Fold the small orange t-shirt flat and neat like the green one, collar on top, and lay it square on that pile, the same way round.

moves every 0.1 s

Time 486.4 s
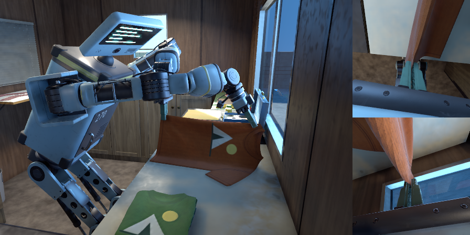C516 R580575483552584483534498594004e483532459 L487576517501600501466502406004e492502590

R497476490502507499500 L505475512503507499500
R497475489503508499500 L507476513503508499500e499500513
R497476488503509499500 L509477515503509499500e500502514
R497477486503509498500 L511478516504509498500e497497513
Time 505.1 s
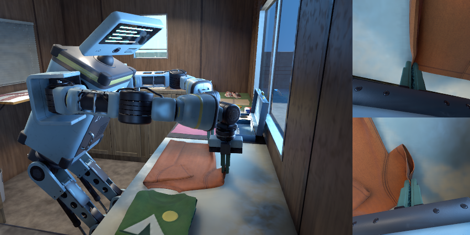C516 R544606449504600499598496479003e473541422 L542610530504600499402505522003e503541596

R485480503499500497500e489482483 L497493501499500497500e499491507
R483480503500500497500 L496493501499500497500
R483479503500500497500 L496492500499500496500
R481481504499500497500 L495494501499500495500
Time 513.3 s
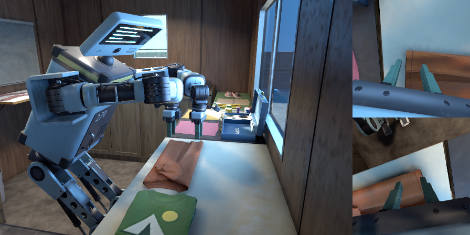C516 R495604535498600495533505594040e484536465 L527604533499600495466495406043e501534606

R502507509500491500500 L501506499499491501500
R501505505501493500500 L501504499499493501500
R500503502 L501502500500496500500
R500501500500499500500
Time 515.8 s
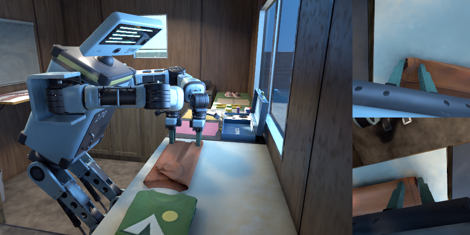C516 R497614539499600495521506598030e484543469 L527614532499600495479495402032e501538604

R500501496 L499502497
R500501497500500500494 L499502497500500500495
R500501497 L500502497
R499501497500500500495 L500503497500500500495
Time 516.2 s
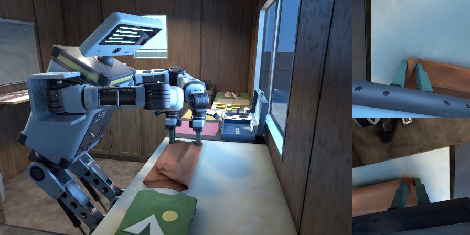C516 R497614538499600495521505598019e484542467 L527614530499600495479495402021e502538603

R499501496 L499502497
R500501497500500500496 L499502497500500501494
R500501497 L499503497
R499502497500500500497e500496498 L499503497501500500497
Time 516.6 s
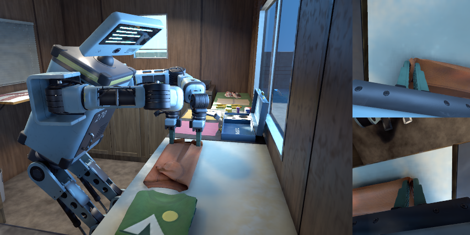C516 R496614536499600495521505598011e484542466 L527613529499600494479494402010e502539602

R499502497 L499503497
R500501496 L500503497500500500500
hold
hold
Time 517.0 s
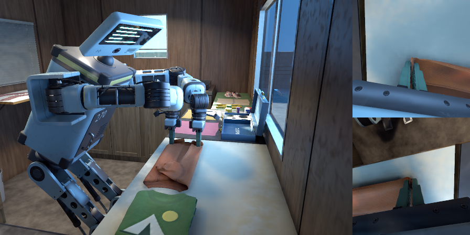C516 R496614535499600495521505598006e484541465 L527613528499600495479495402006e502539601

R500502500500500500495
hold
hold
hold
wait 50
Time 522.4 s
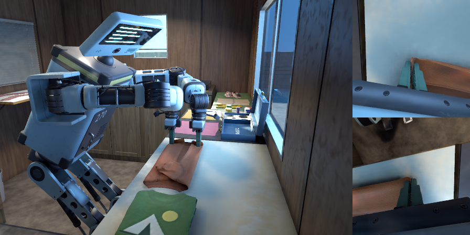C516 R496614535499600495521505598004e484541465 L527613528499600495479495402006e502539601

R499496498 L499497498
R499490496 L499492496501500500500
R499486494 L499487494
R499484493501500500500 L498484493
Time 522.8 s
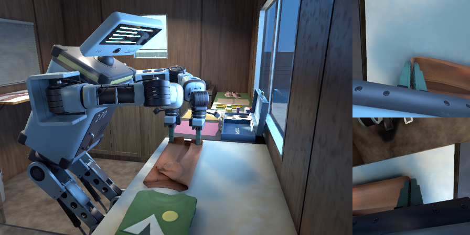C516 R496610534499600495521505598004e484539463 L526610527499600496479496402006e502537600

R498483491 L498482491
R497482489 L498482488501500500500
R497481486 L497481486
R497480484 L497480484e500487486
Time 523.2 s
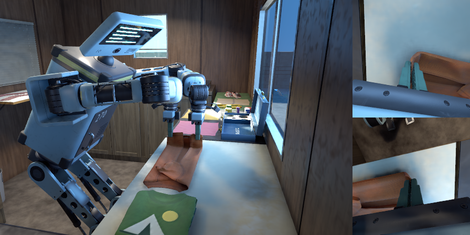C516 R494601528499600496521504598004e484534457 L525601521499600497479496402006e502533596

R497480483501500500500 L497480483
R496480481 L496479481
R496479480 L496478480501500499500
R496480480e493485478 L496480480
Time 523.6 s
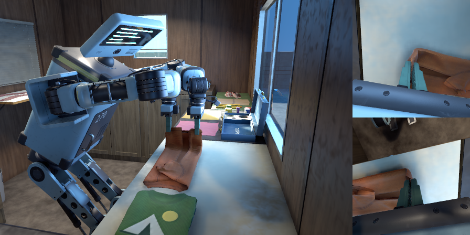C516 R493592520500600497521503598004e482530448 L523592513500600498478498402006e502528588

R496480480501500500500 L496480479
R496481480 L496481479
R496481479 L495481480
R496481479 L496481480501500500500
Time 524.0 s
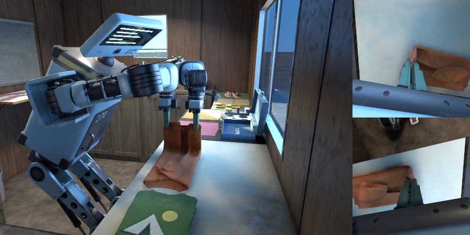C516 R491583511500600498521502598004e478524438 L521583504500600498478498402006e500524580

R496483480 L496482480
R496484480501500500500 L496484480
R496485481 L496485481
R496487482 L496487482
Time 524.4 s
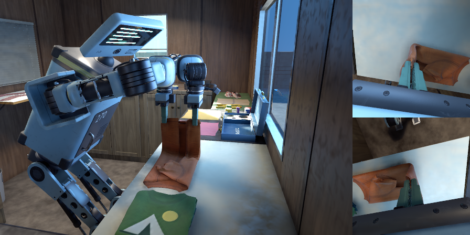C516 R489576502500600499521501598004e474521429 L519576495500600499478499402006e498521571

R497489484 L497488484501500499500
R497490486e491493486 L497490485
R497491488 L497491487
R498493490501500500500 L498493490
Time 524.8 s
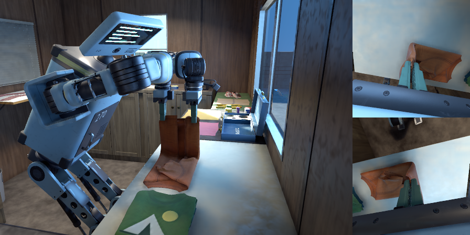C516 R487572496500600500521500598004e470519423 L518572489500600500478500402006e496519564

R499497494 L499497495
hold
L500500500
hold
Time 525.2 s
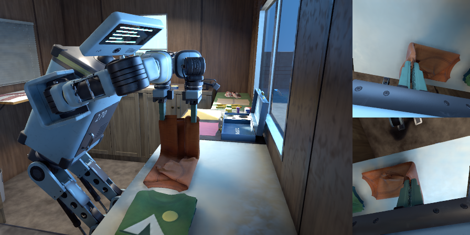C516 R487572495500600500521500598004e469519421 L518571488500600500478500402006e495518562

hold
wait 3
R500500501 L501500501
R501500502 L501500502 B500498500
R501500503 L501500503 B500497500
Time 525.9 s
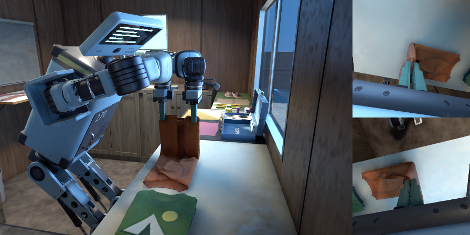C516 R487571496500600500521500598004e469519421 L518571488500600500478500402006e495518562

R500500504 L501500503 B500496500
R500500505 L501500505 B500495500
R501500507 L501500507 B500493500
R501500508 L501500508 B500492500
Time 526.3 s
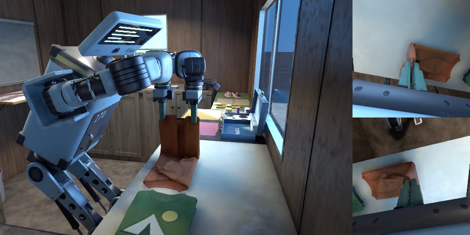C516 R487571496500600500521500598004e470519421 L518571488500600499478500402006e495518562

R501500508 L501500508 B500492500
R502500509 L501500509 B500491500
R502500511 L502500511 B500489500
R501500511 L502500512 B500488500
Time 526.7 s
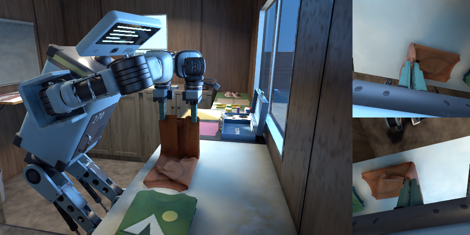C516 R487572496500600500521500598004e471519421 L518571488501600499478500402006e496518563

R502500511 L501500512501500501500 B500488500
R502500513 L502500513 B500487500
R502500515 L502500514 B500486500
R502500515 L502500514 B500486500
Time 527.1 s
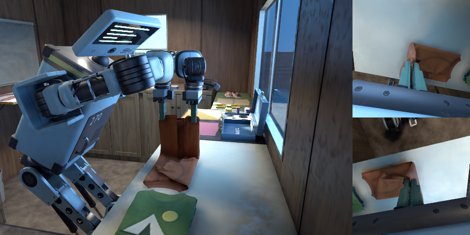C516 R487571496500600500521500598004e473518421 L518571488500600500478500402006e496518562

R502500514e504496514 L502500514 B500485500
R502500516 L503500516 B500484500
R502500516 L502500516 B500484500
R502500516 L502500516 B500484499
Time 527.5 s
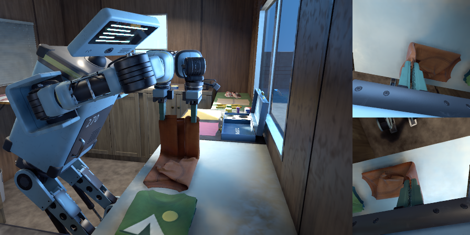C516 R487571496500600500521500598004e474517421 L518571488500600500478500402006e496517562

R502500517 L503500516 B500484499
R502500517 L502500516 B500484500
R502500516 L502500517 B500483500
R502500516 L503500517 B500483500
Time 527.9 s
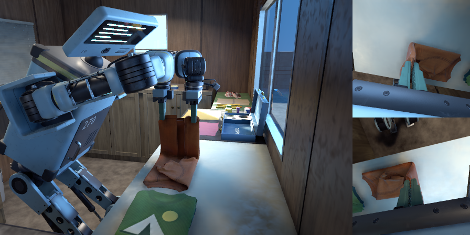C516 R487571496500600500521500598004e475517421 L518571488500600500478500402006e495517562

R503500517 L502500516 B500483500
R503500517 L502500517 B500484500
R502500516 L503500517 B500484500
R502500516 L503500516 B500484500
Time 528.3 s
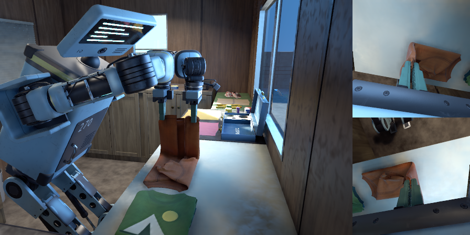C516 R487571496500600500521500598004e475518421 L518571488500600500478500402006e494517562

R502500515 L502500515 B500484500
R502500515 L502500515 B500485500
R502500515 L502500514 B500486500
R502500514e499497514 L502500514e497497512 B500486500
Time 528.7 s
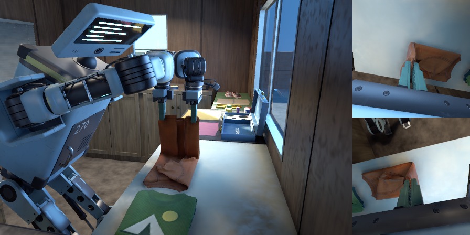C516 R487571496500600500521500598004e474518421 L518571488500600500478500402006e492518561

R502500513 L502500513 B500487500
R501500512 L502499512 B500488500
R501500511 L502499511 B500489500
R502501511 L502500511 B500489500
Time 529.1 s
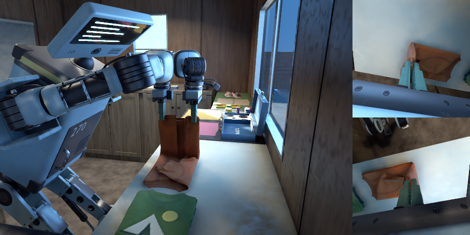C516 R487571496500600500521500598004e473517421 L518571488500600500478500402006e490517560

R502500510 L501500509 B500490500
R501500508 L501500508 B500491500
R501500507 L501500508 B500493500
R501500507 L501500507 B500494500
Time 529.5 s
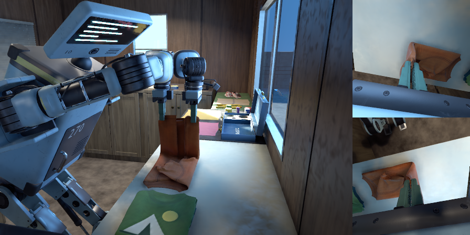C516 R487571495500600500521500598004e473518421 L518571488500600500478500402006e489518560

R501500506 L501500506 B500495500
R500500504 L501500504 B500496500
R500500502 L500500502 B500497500
R500500502 L500500501
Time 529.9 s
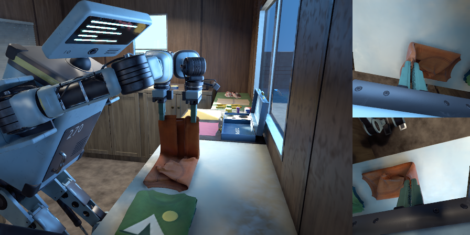C516 R487571496500600500521500598004e472518421 L518571488500600500478500402006e488518559

L500500501
hold
hold
hold
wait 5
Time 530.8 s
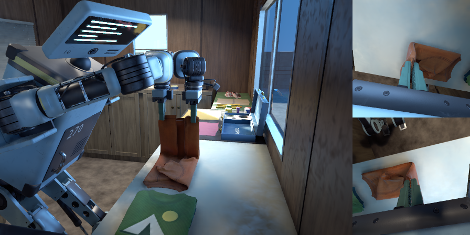C516 R487571496500600500521500598004e472518421 L518571488500600500478500402006e488518560

Le502505499
Le504514501
Le506521500
Le506524500
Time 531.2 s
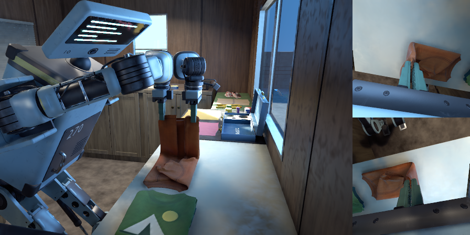C516 R487571496500600500521500598004e472518421 L518571488500600500478500402006e490523560

L500501500e506524498
Re500500500 Le505525498
Le505525495
Le504525495
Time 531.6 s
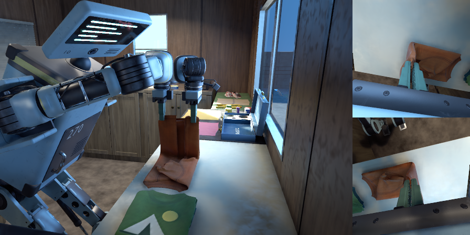C516 R487572496500600500521500598004e472518421 L518571488500600500478500402006e492534559

R500500499 L499500498e503520494
R499501494501500500500 L498501494501500500500e503512491
R497501489502500500500 L498501490502500500500
R497501485503500500500 L497501485502500500500
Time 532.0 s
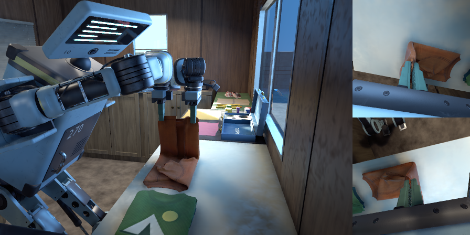C516 R487572493500600501521499598004e472518418 L517572486500600501478501402006e493540555

R497502483503500499500 L497502483503499499500
R496503482503500499500 L496503482503499499500
R496504480503500500500 L496504480503500499500
R495505478503500500500 L496505479503500499500
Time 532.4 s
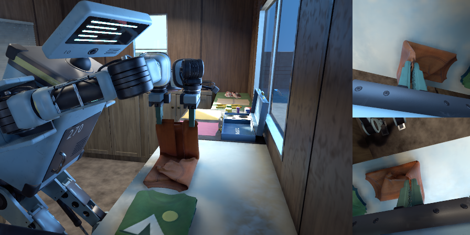C516 R485573485501600506521494598004e473519407 L516573478501600506479506402006e495539546

R495506478504500499500 L495507478504500499500
R495509477504500499500 L495509477504500499500
R495511476504500500500 L495511476504500499500
R495513476504500500500 L495514476504500499500
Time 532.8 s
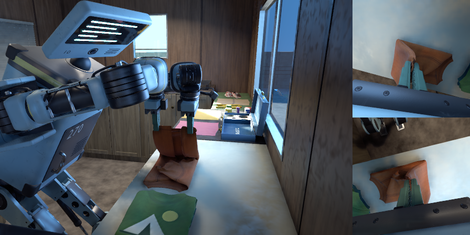C516 R483577475502599512521488597004e472523393 L514577468502599512479512403006e495539535

R495515477504500499500e493509468 L495515476504501499500
R495516477504500499500e492510470 L495516477504501499500
R495517478505500499500e491513470 L495517478504500499500
R496518479505500499500e490514471 L495518479504500499500
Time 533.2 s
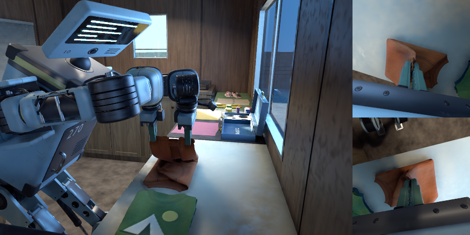C516 R480584465504598518521481596004e468528379 L511584458504598518479519404006e494541523

R496519479504500499500 L495519480504500498500
R496519481504500499500 L496520481504500498500
R496518482505500499500 L497518481504500499500
R496519483504500500500 L496518483504500499500
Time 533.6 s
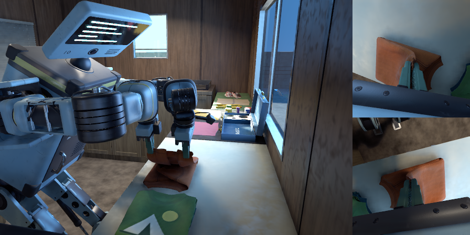C516 R479591457505597524521476595004e463534368 L510591450506597524479524405006e491544511

R497518484504500500500 L496518484504500499500
R497517486504500499500 L497518486503500499500
R497517487503500499500 L497516487503500499500
R498516489503500499500 L498515489503500499500
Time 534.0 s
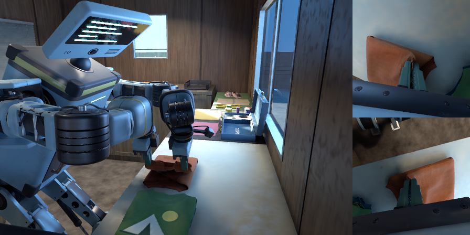C516 R477601450506595530520470593004e457541359 L508600443506595530480531407006e487547502

R498514491503500499500 L498514491503500499500
R499512493502500500500 L498512493
R499510495502500500500e494503494 L499509495501500500500
L500506498
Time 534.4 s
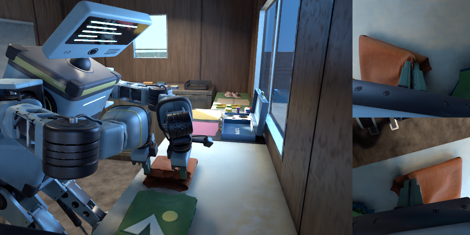C516 R476606446507594533520466592004e454544355 L507605439507594533480534408006e484550496

R500501499 L500502499
hold
hold
hold
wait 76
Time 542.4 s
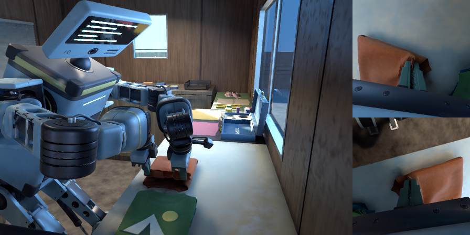C516 R476606446507594533520466592004e453544355 L507606439507594533480534408006e484550496

R499501498499500500500 L500501498
R499502497 L499502496499500500500e498506499
R499502496498500500500 L499503495498500500500
R499502495498500501510 L499503496497500501508
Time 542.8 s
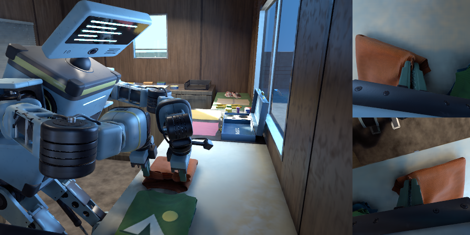C516 R476607445507595531520468593004e453544355 L507607437507595531480532407006e484552495

R500501496498500501500 L499501496
R500501497497500500518 L499500497498500500515
R499500496497500500500 L499500496497500500500
R498500495496500501500 L499501495496500501500
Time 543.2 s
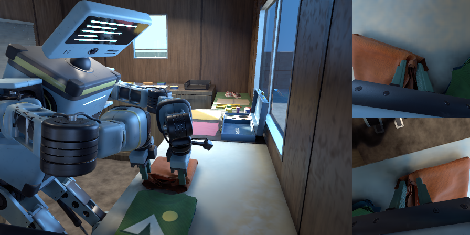C516 R476607443506596528520472594024e454543355 L507607436506596528480528406023e484552496

R498500493494500501500 L498501492494500502500
R499501490493500501500 L498501490493500502500
R498501488493500502500 L498501489492500501500
R497502487492500502503 L498501488492500501503
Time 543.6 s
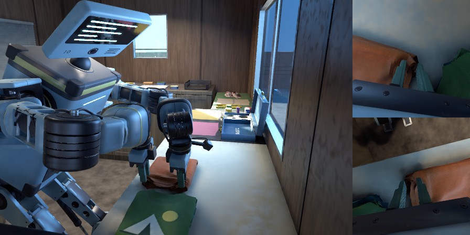C516 R475608438504599517521483596024e454541356 L505608431504599516479517404023e484553497

R497501487491500502500 L498501488491500502500
R498500488491500502500 L497500488491501502500
R499497490492500502500 L497497489492500502500
R499493492493500501503 L498493492493500502504
